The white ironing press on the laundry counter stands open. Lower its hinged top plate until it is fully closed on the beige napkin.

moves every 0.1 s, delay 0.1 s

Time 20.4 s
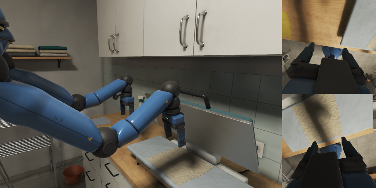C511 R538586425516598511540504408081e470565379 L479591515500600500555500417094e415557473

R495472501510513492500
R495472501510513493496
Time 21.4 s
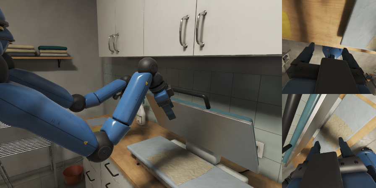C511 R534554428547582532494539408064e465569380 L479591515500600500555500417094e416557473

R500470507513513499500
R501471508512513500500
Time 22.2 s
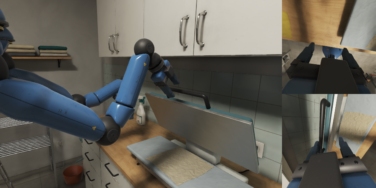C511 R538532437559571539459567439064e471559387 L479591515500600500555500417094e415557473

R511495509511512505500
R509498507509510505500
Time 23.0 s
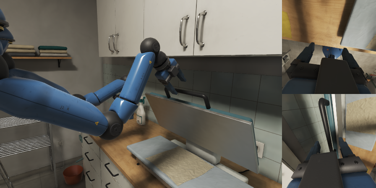C511 R544530441560570540442572461064e473555389 L479591515500600500555500417094e415557473

R507509505
R514517510500500500488
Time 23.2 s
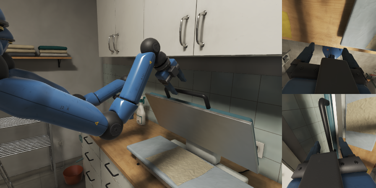C511 R544531441560570540442572461064e473555389 L479591515500600500555500417094e415557473

R517519512
R515517511500500499460
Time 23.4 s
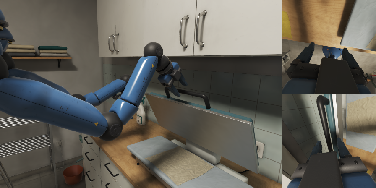C511 R548535444560570540442572461052e473555389 L479591515500600500555500417094e415557473

R510512507500500499460
R505506503500500500462
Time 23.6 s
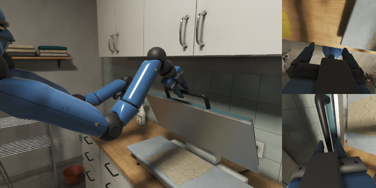C511 R551539446560570540442572461031e473556388 L479591515500600500555500417094e415557473

R501502501
R500501500 L499499499
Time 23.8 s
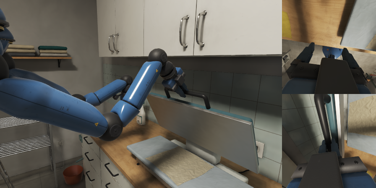C511 R552539447560569540442572461018e473556388 L479591515500600500555500417094e416557473

hold
hold
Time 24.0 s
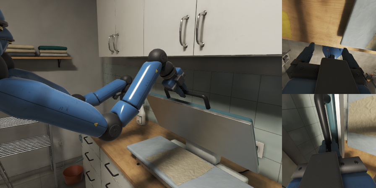C511 R552539447560569540442572461018e473556388 L478591514500600500555500417094e415557473

hold
hold
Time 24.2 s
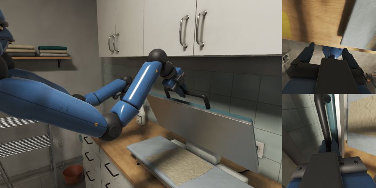C511 R552539447560569540442572461018e473556388 L478591514500600500555500417094e415557472

R496504497501500500500
R490508493501500499500
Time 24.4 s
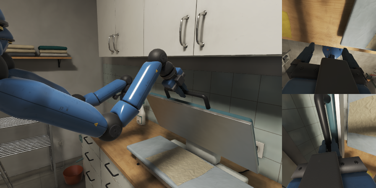C511 R552540446560569540443572461018e473556388 L478591514500600500555500417094e415557472

R483514488501500498500
R477520484502500498500
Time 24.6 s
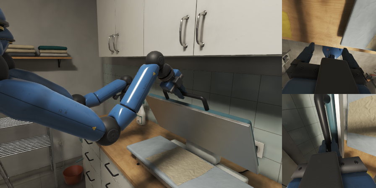C511 R549541445562567541444574463018e471559387 L479591515500600500555500417094e415557472

R472527481502500497500
R470532479502500497500
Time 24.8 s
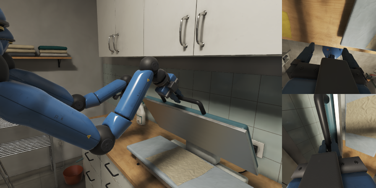C511 R543546441563565542446576464018e466566384 L479591515500600500555500417094e415557473

R470536480502500497500
R471538481502500496500
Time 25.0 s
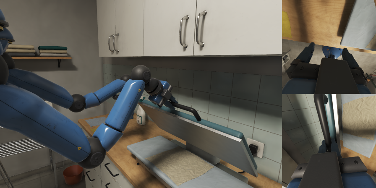C511 R537553437565562544449579466018e459574379 L478591514500600500555500417094e415557472

R473540482502500496500
R476541483502500496500
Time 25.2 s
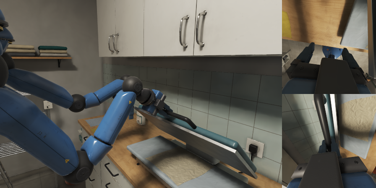C511 R532559433567559545451581467018e450582372 L479591514500600500555500417094e415557472

R478543485502500496500
R480544486503500496500
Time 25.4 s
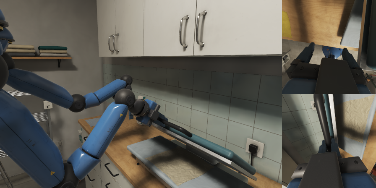C511 R526568430569556546454583469018e441589365 L479591514500600500555500417094e415557472

R482546487503500496500
R484547489502500497500
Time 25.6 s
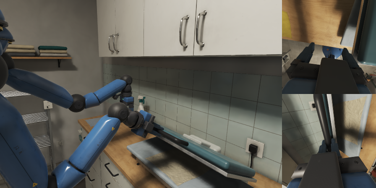C511 R522577427571552547457585471018e431593357 L478591514500600500555500417094e415557473

R486547491502500497500
R489547492502500496500
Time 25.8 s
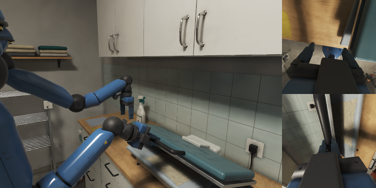C511 R518587424573549548460587473018e422596349 L478591514500600500555500417094e415557472

R492543494502500497500
R494538496502500497500
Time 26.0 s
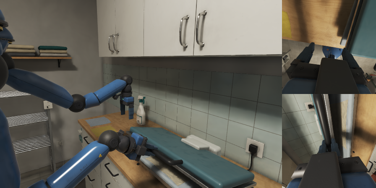C511 R515600422575544550463590475018e415596343 L478591514500600500555500417094e415557472

R496530497502500498500
R497524498501500499500
